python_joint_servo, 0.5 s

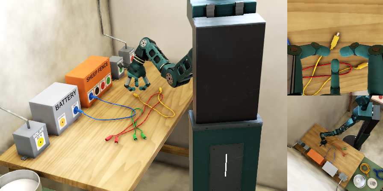R joints -28 39 72 40 -104 95, 513 303 49, 13 4 -99, 54 -84 4, 23, tips 0 -20 136, 17 10 135, -17 10 135. Torso joints 621. Base. Camera -1239 268 983, 87 0 -49, -3 -100 -6
arm.servo_j([-0.488, 0.684, 1.264, 0.693, -1.814, 1.660])
arm.gripper.move(0.023)
arm.move_thumb(0.000, -0.020, 0.136)
arm.move_index(0.017, 0.010, 0.135)
arm.move_middle(-0.017, 0.010, 0.135)
torso.move(0.621)
base.move(0.000, 0.000, 0.000)

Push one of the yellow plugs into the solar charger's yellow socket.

arm.servo_j([-0.509, 0.479, 1.629, 0.642, -1.875, 1.382])
arm.gripper.move(0.025)
arm.move_thumb(0.000, -0.021, 0.137)
arm.move_index(0.018, 0.011, 0.137)
arm.move_middle(-0.018, 0.011, 0.137)
